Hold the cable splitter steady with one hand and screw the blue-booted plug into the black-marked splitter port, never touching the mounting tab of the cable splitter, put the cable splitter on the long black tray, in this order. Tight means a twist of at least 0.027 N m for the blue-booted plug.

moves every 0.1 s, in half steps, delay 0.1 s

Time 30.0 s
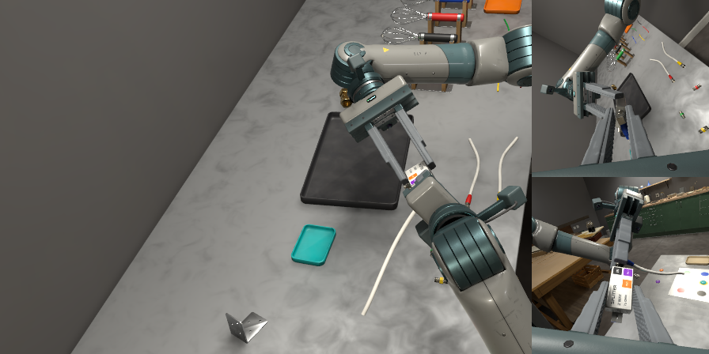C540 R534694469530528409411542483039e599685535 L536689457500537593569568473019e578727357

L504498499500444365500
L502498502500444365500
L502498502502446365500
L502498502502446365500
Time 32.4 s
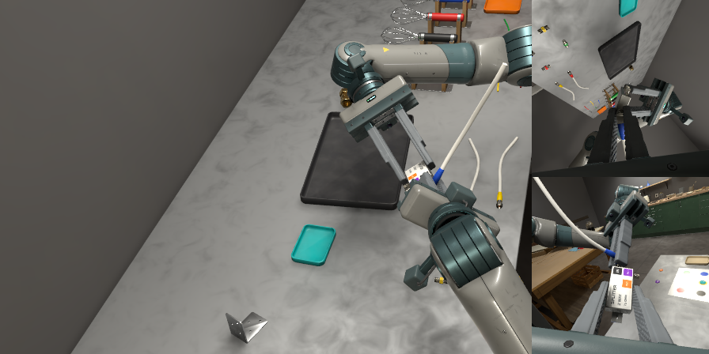C540 R534693469530528409411542483039e599685535 L536688457501538593417449521011e579712340

L502498502501508524500
L502498502500526566500
L502498502499542602500
L502498500500550625500
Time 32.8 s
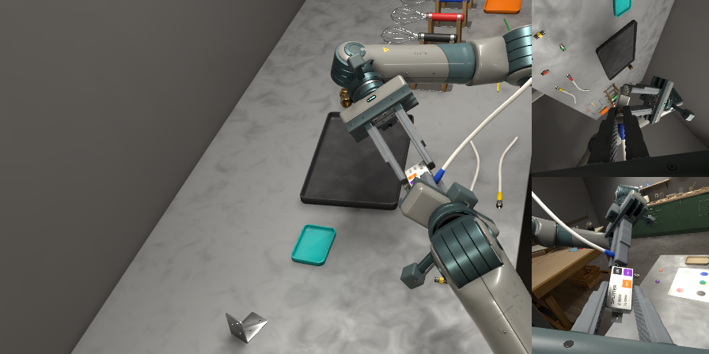C540 R534694469530528409411542484039e599685535 L536688457501538593425439525011e579713341

L502498502500552633500e497534533
L502498502500554637500
L502496502500554637500
L502496502500554637500
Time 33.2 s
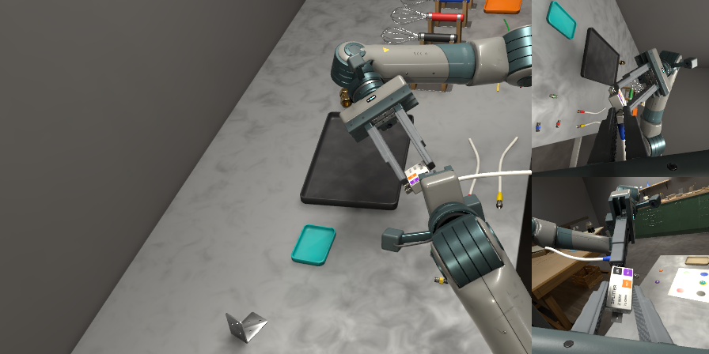C540 R534693469530528409411542483039e599685535 L536689457500538592493408538011e578717345

L502496502500554637500
L502498502500554637500e498526531
L502496502500556637500
L502496502500556637500
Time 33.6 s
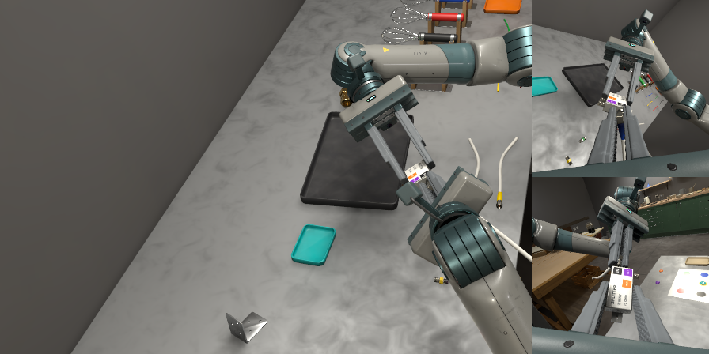C540 R534693469530528409411542483039e599685535 L536689457500538593569433528011e578721349

L502496502500554637500
L502496502500554637500e500522531
L502496502500554637500
L502496502500554637500
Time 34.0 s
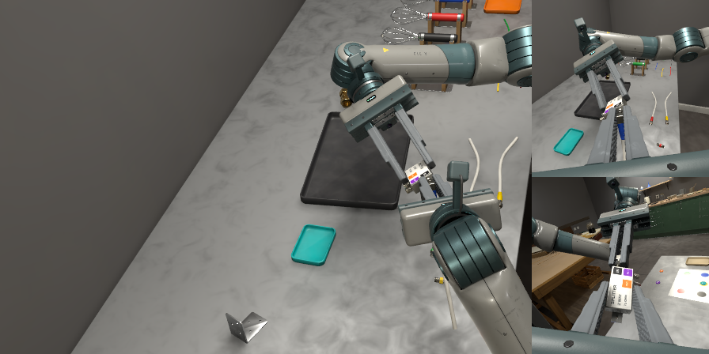C540 R534693469530528409411542483039e599685535 L536689457500538593600503499011e578724353

L502496502500556637500
L502496502500556637500e496516528
L504496501500554637500
L504496501500554637500
